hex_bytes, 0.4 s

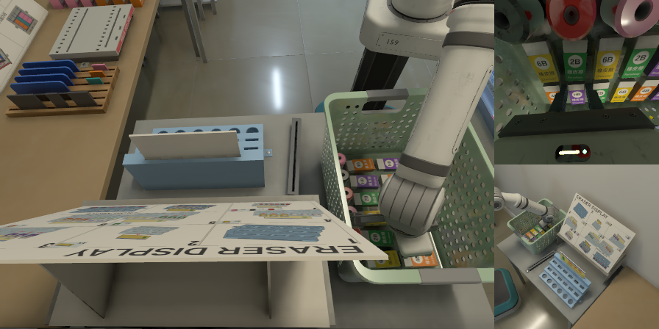R 284 607 166, 35 94 2, -4 0 100, 34. Camera 1427, -6 86 50, 100 7 0

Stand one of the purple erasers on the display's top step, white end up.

7FE804804800800800FFF
